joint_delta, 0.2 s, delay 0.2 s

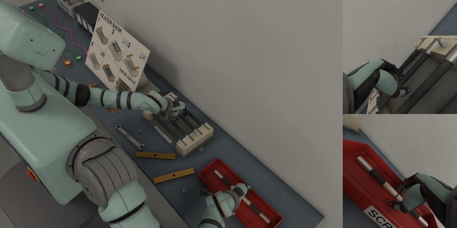R joints -14 54 -17 106 10 -37 67, 370 -417 20, 25 -4 -97, 96 -14 26, 26, tips 13 20 103, 17 59 105, 3 59 105. L joints 35 8 -51 79 18 -73 72, 491 -30 45, 13 -3 -99, -97 21 -14, 26, tips 13 -20 104, 17 -59 106, 3 -58 105. Torso joints 393. Base. Camera -108 -540 1011, 46 44 -77, 68 -74 -1

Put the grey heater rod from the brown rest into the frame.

R494511507518513487503510t500490502m500501500 L502499507511509484497501t500500500i500500500m501498500 B500500500
